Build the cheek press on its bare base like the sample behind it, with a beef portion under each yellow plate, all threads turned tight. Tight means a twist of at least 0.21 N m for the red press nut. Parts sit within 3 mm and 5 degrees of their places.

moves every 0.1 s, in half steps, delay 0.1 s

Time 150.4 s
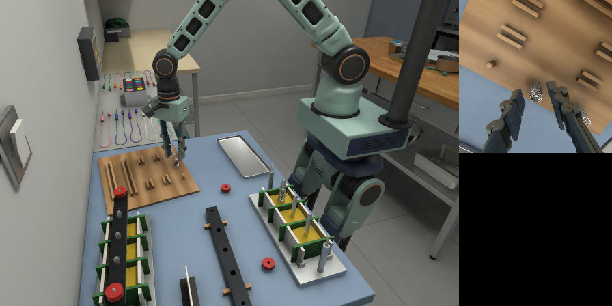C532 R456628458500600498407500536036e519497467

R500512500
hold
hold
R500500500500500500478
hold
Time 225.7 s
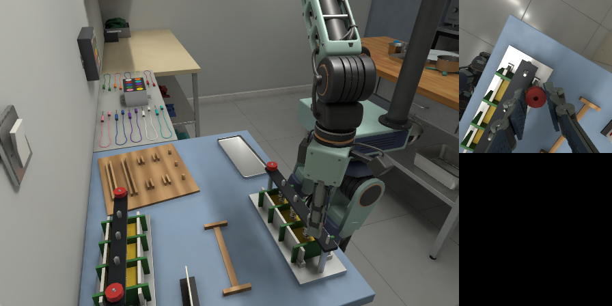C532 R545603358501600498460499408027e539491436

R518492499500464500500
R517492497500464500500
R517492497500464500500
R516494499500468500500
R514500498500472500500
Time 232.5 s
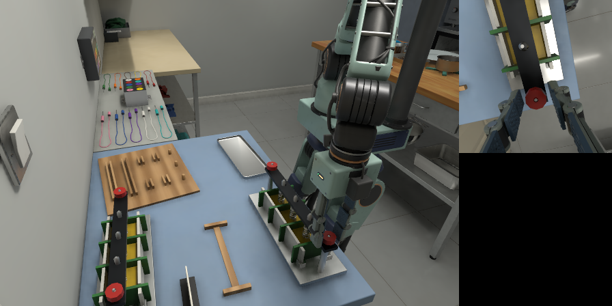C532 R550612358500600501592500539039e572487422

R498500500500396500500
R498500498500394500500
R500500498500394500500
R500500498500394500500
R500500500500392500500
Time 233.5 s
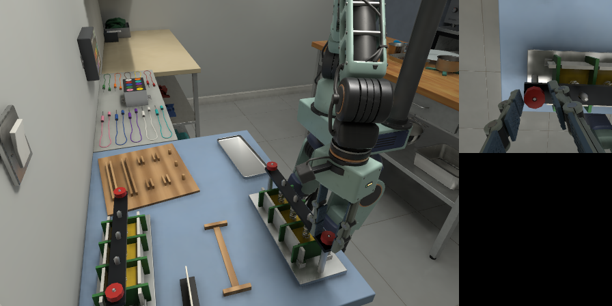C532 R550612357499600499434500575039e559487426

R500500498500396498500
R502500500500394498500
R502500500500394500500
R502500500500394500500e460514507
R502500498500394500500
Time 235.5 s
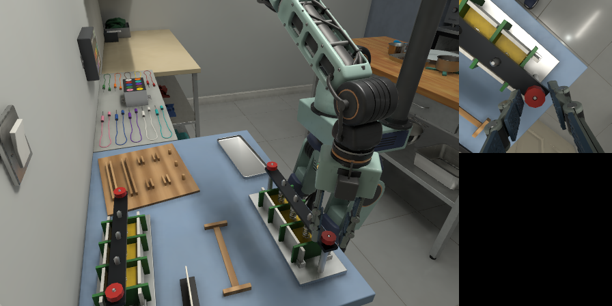C532 R551612357500600501596500472039e525505433

hold
hold
hold
hold
hold
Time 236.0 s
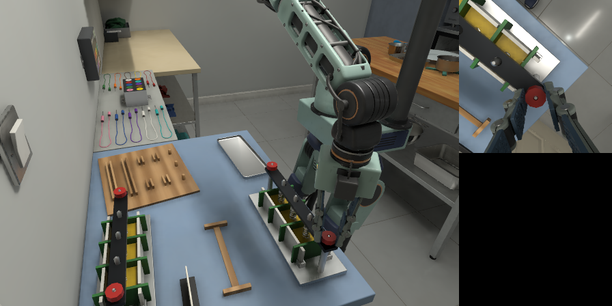C532 R551612357500600501596501472027e525505433

R502500500500508498500
R502500500500546498500
R502500498500588500500
R502500498500606500500
R502500498500608500500
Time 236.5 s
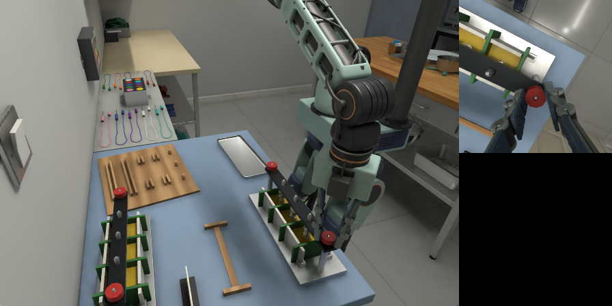C532 R551612357500600501581500441027e528503432

R502500498500606500500
R500500498500610500500
R500500498500610500500
R500500498500608502500e533480496
R500500498500610502500
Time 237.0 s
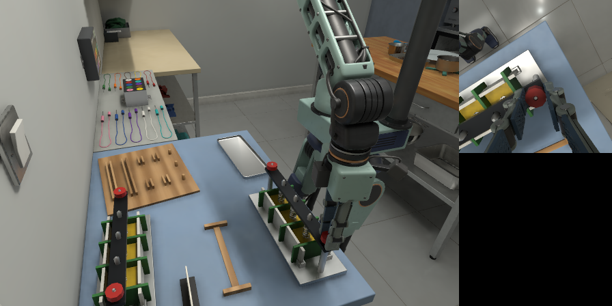C532 R551612357502600499483500401027e539495431

R498500498500610500500
R498500498500610500500
R498500500500610500500
R498500500500610500500
R498500500500610500500
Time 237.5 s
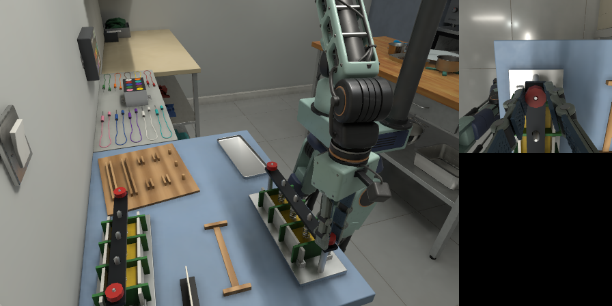C532 R551612357501600498411500454027e547491429

R498500500500608500500
R498500502500608500500
R498500502500608500500
R498500502502608500500
R498500502502608500500
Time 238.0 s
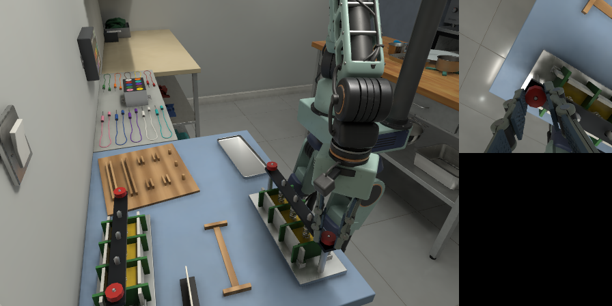C532 R550612357499600498415501553027e557488427

R500500502500610500500
R499500504500610502500
R499500504500608502500
R499500504500610500500
R500500502502610500500
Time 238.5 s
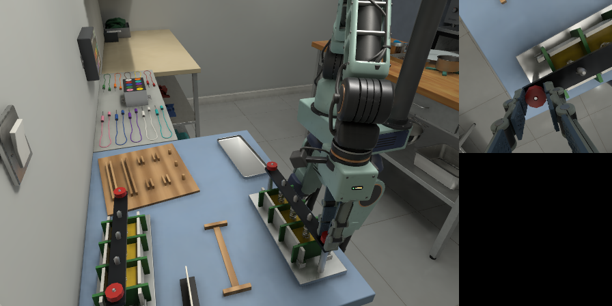C532 R550612357499600499512501599027e566487424

R502500502502610500500
R502500502500606500500
R502500502500608500500
R502500502502602500500
R502500502502564500500
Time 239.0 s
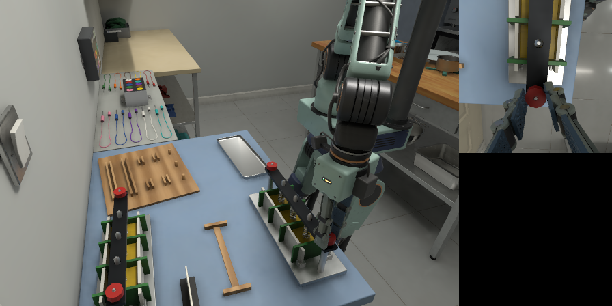C532 R550612357499600500586500550027e572487422

hold
hold
R502500500500500500500
hold
hold
R502500500500498500513
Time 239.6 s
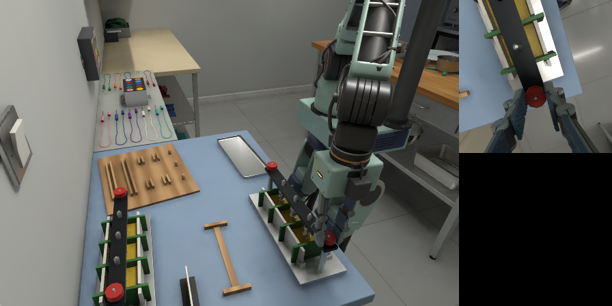C532 R551612357500600501597500524027e575487421

hold
R500500500
hold
R498500500500494500500
R498500500500456500500
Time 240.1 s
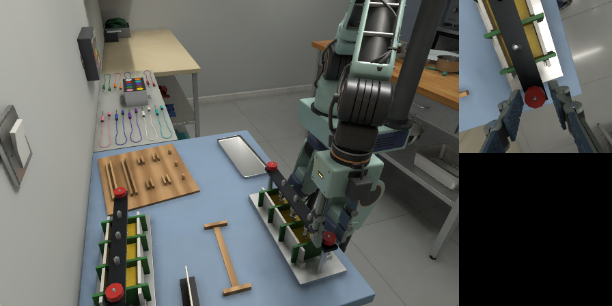C532 R551612357500600501597500524040e575487421

R498500500500414500500
R498500500500396500500
R498500500500394500500e468498511
R500500500500394500500
R498500500500394500500
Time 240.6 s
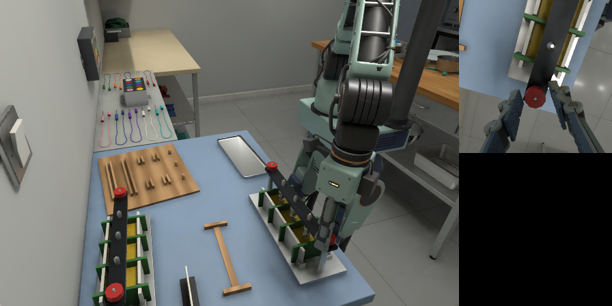C532 R550612357499600500556501583040e569487423

R500500498500394500500
R500500498500394500500
R500500498500392500500
R500500500500394500500
R500500500502394500500
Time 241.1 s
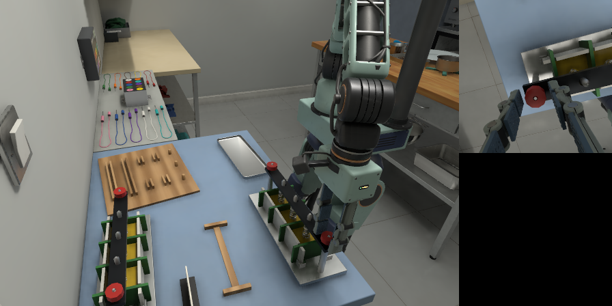C532 R550612357498600498451501587040e560487426

R500500498502392500500
R500500498500394498500
R502500498500392498500
R502500500500394500500
R502500498500394500500
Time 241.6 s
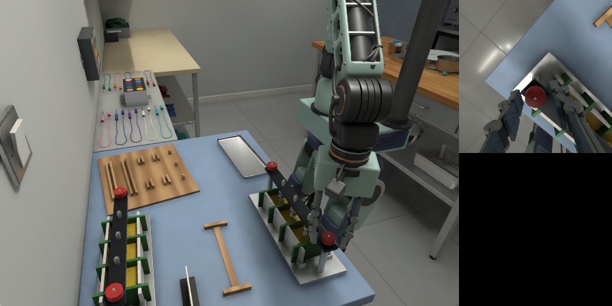C532 R550612357500600498401500514040e553489428

R502502500500392500500e458516507
R500502500500394500500
R500500502500394500500
R502500500500392500500
R502500500502394500500
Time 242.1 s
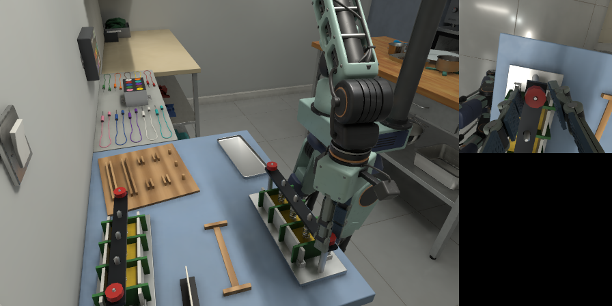C532 R551612357501600498436499423040e543492430

R502500500502394500500
R502500500500394500500
R500500502500394498500
R500500502500394498500
R500502500500392500500
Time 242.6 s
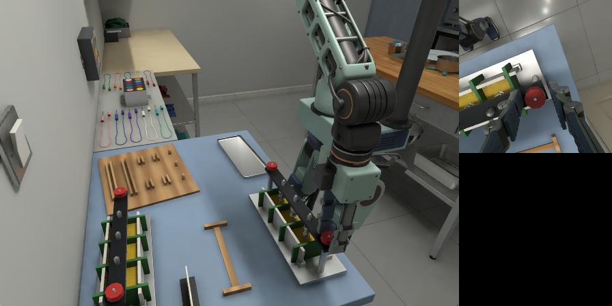C532 R551612357501600501539500408040e532500432

R500500502500392500500e463530504
R500500502500400500500
R498500500500438500500
R500500500500478500500
hold
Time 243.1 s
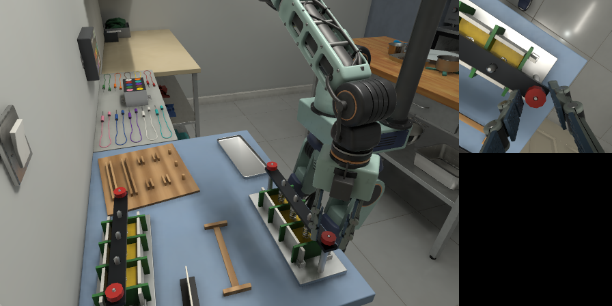C532 R551612357500600501593500463040e525505432

R500500500500500500460
hold
hold
hold
hold
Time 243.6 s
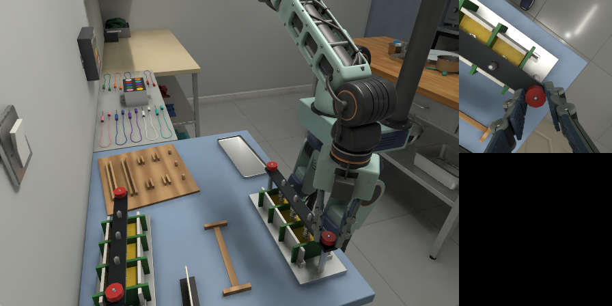C532 R551612357500600501593500463028e525505432

hold
R502500500500508500500
R502500498500546500500
R504502499500588500500
R502502498498606500500
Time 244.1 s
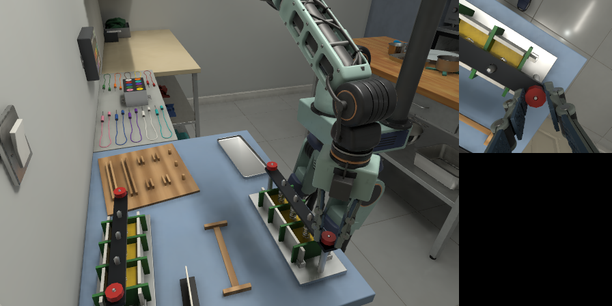C532 R551612357500600501587500450027e526504432

R502502498500608500500
R502502498500610500500
R502502498500610500500
R502502498500610500500e533480496
R500502498500608500500
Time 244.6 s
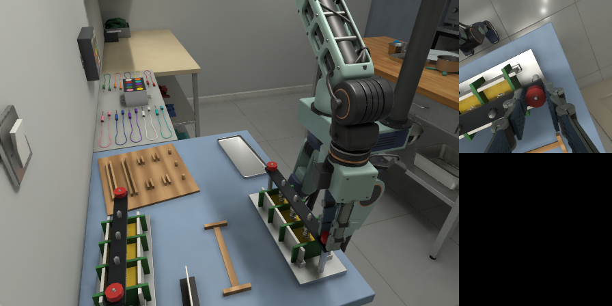C532 R551612357501600500503500400027e536496431

R500502498500608500500
R500502498500608500500
R500502498500608500500
R500502498500608500500
R498502500500610500500
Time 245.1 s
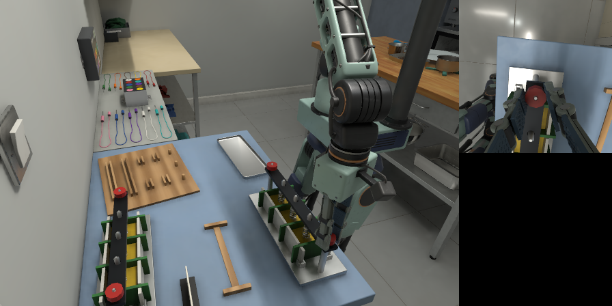C532 R551612357501600498417500445027e546491430

R498502500500610500500
R498502500500608500500
R498502500502608500500
R498502502502608500500
R500502502500608502500
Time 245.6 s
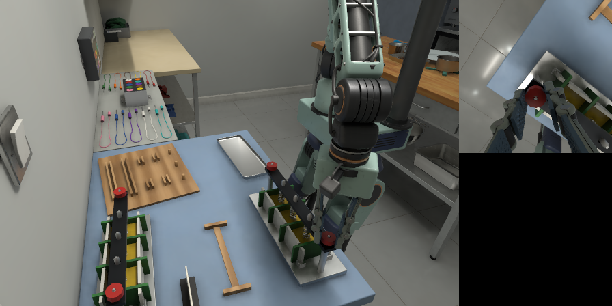C532 R550612357500600498410501543027e555488427

R500502502500608502500
R500502502500610500500
R500502502500610500500
R500502502500610500500
R502502502500608500500
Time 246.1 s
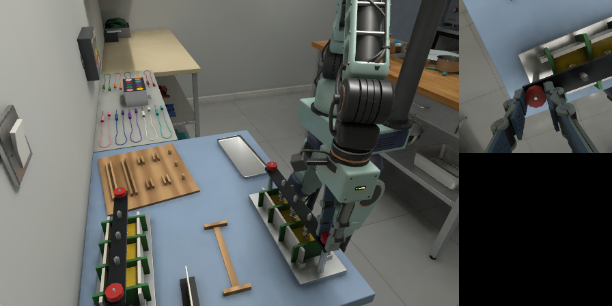C532 R550612357498600499490501600027e564487425

R502502502500608500500e522502492
R502502502500610500500
R502502502500610500500
R502502502502608500500
R502502500502600500500
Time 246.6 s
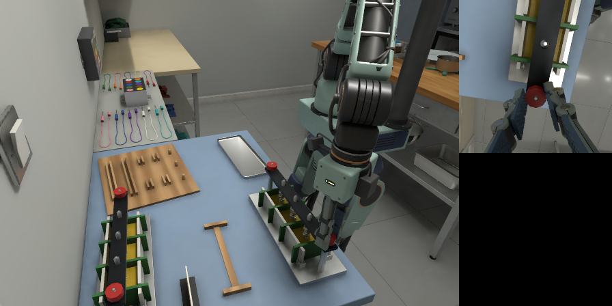C532 R550612357499600500580501560027e571487423

R502502500500564500500
R502502500500522500500
hold
R502502500500500500500
hold
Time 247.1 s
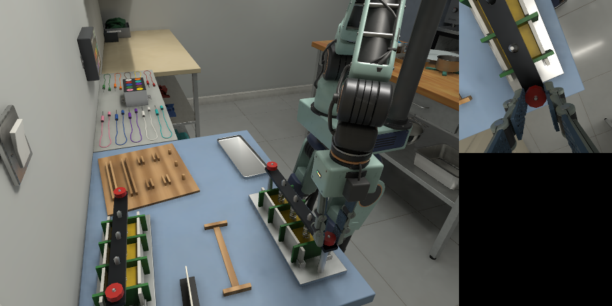C532 R551612357499600501599500516027e575488421

R502502500500500500512
hold
R502500500500498500500
hold
R498500500500492500500
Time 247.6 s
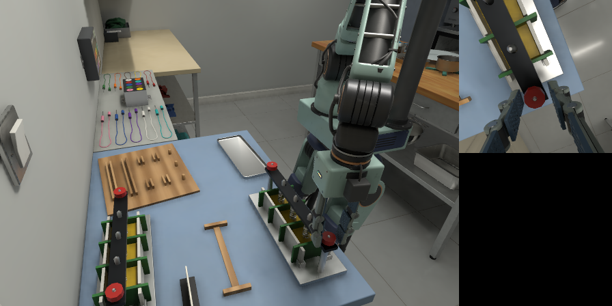C532 R551612357500600501599500516039e575488421

R498500500500456500500
R498500500500414500500
R498500500500396500500
R498500500500394500500
R498500500500392500500
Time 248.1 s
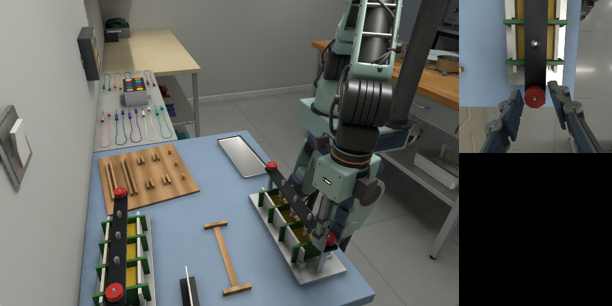C532 R551612357499600500571501571039e570487423

R498500500500392500500
R500500500500394500500
R500500498500394500500
R500500498500392500500
R498500498502394498500
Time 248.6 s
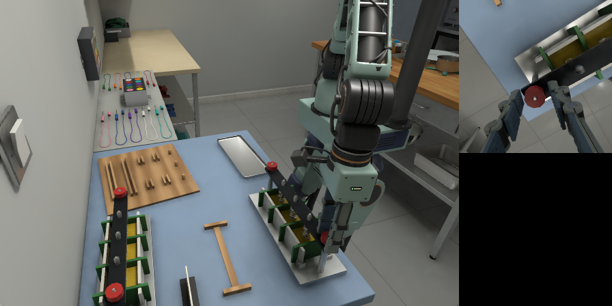C532 R550612357498600499487501599039e564487425

R500500500502394498500
R500500498500394500500
R500500498500392500500
R500502498500394500500e460508509
R500502500500394500500
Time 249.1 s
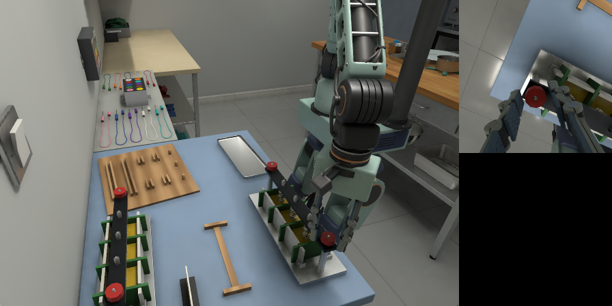C532 R550612356499600498405500532039e553489428

R502500500500396500500
R504500501500392498500
R502500500500394498500
R500500500500394500500
R500500500500392500500
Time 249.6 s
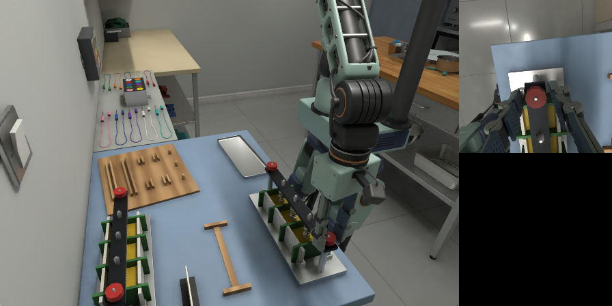C532 R551612357501600498422500437039e544492430

R502500500500394500500
R500500500500394500500
R502500500500394500500
R502500500500394500500
R500500502500394500500
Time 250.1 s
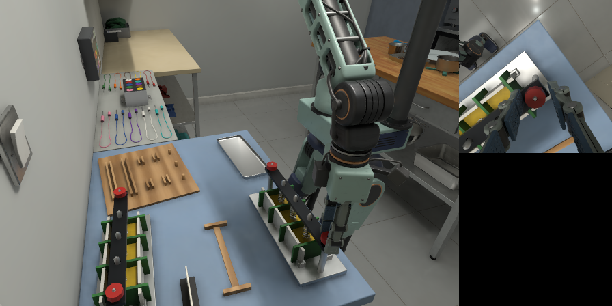C532 R551612357501600500502500400039e536497431

R500502502500394500500e460530505
R500502502500392500500
R500500502500400500500
R500500500500438500500
R500500500500478500500
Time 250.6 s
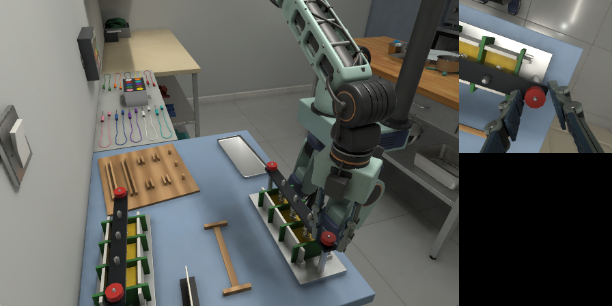C532 R551612357500600501587500452039e526504432

hold
R500500500500500500460
R500500500
hold
hold
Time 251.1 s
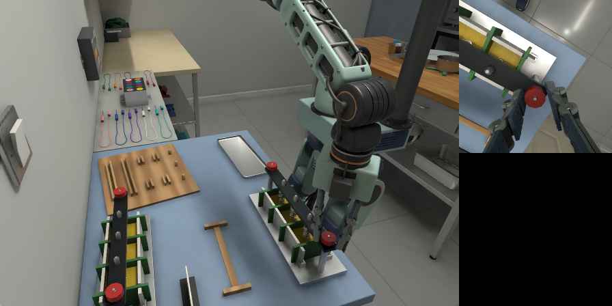C532 R551612357500600501589500455027e526505432

hold
hold
R502500498500508500500
R502500498500546500500
R502500498500586500500
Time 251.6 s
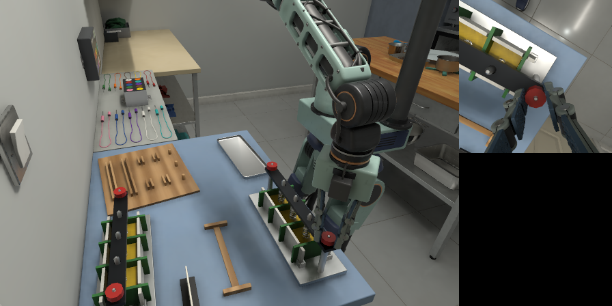C532 R551612357500600501588500453026e526504432

R502500498500606500500
R502500498500610500500
R502500498500608500500
R502500498500608500500
R500500498500612500500
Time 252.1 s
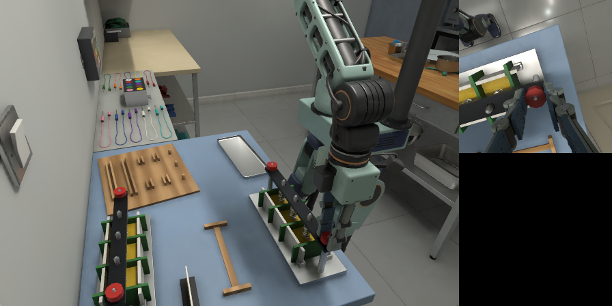C532 R551612357501600500516500401026e535498431

R500500498500610500500e533482496
R500500498500608502500
R500500498500610502500
R498500498500608500500
R498500498500608500500
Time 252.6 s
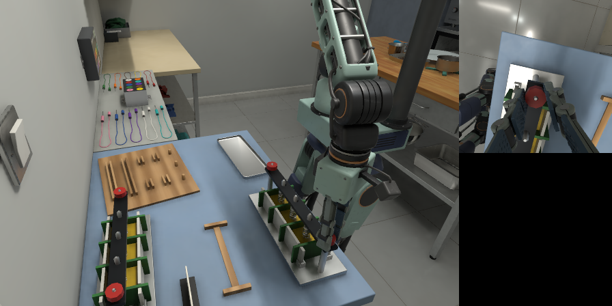C532 R551612357501600499417500444026e546491429

R498500500500608502500
R498502500500610502500
R498502500500610500500
R498502502500608500500
R498502502500608502500
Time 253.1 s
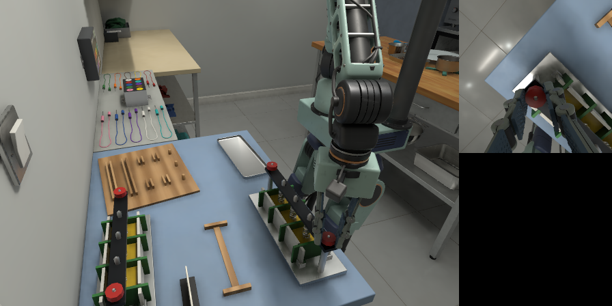C532 R550612357500600498409500541026e556488427

R500502502500610502500
R500502502500608500500
R500502502500608500500
R500502502500608500500
R500502502500610500500
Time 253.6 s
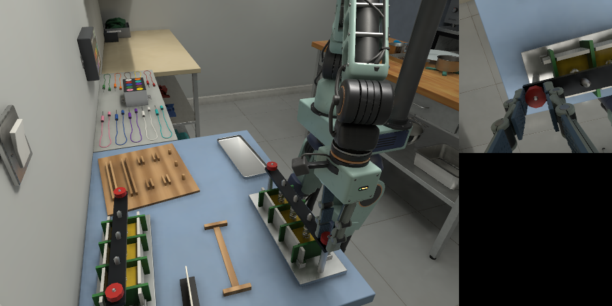C532 R550612357498600499488501599026e565487424

R502502502500610500500
R502502502500608500500
R502502502500608500500
R502502502502610500500e520502491
R502502500502610500500
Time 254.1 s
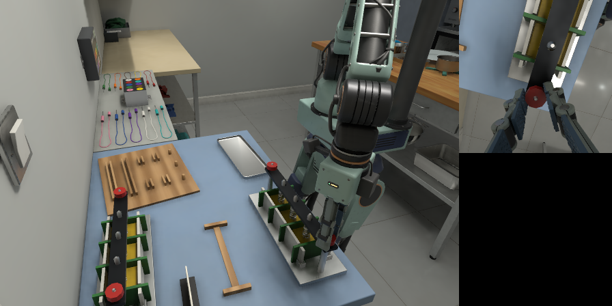C532 R550613357499600500572501570026e571487422

R502502500500600500500
R502502500500562500500
R502500500500524500500
hold
hold
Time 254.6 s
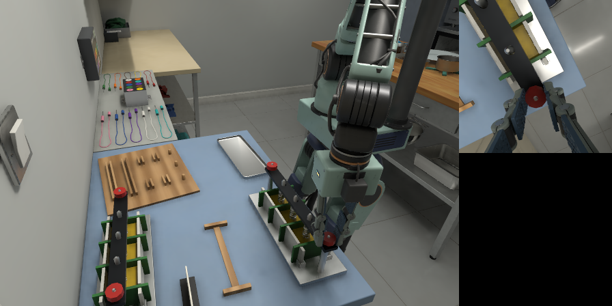C532 R551613357500600501600500507026e575488421

R502500500500498500513
hold
hold
R498500500500500500500
R498500500500494500500
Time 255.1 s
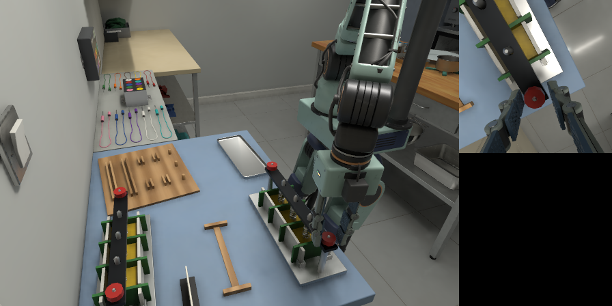C532 R551613357500600501600500507039e575488421

R498500500500456500500
R500500500500414500500
R498500500500394500500
R498500500500392500500
R498500500500392500500
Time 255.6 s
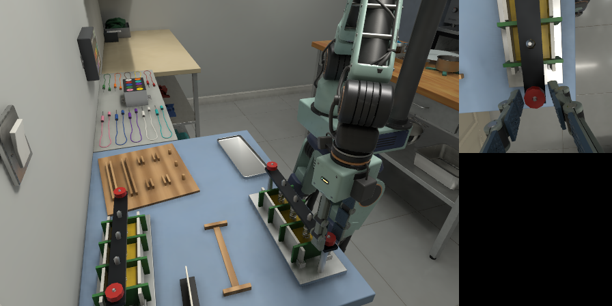C532 R551613357499600501576501565039e570487423

R498500500500394500500
R498500500500392500500
R500500498500392500500
R500500498500392500500
R500500500500394498500
